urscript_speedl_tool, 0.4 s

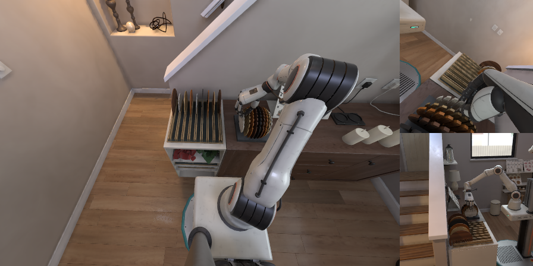R 277 645 563, 3 100 2, -100 3 4, 0, tips 21 56 177, 34 77 178, 9 77 178, -15 61 80, -31 60 72. Base. Camera 811, 0 84 54, 100 0 0

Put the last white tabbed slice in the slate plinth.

speedl(in_tool([-0.001, -0.003, 0.008, 0.00, 0.00, 0.00]), a=5)
rq_move(255)
set_thumb([0.000, 0.000, 0.000])
set_index([0.000, 0.000, 0.000])
set_middle([0.000, 0.000, 0.000])
set_ring([0.000, 0.000, 0.000])
set_little([0.000, 0.000, 0.000])
set_base([0.000, 0.000, 0.000])
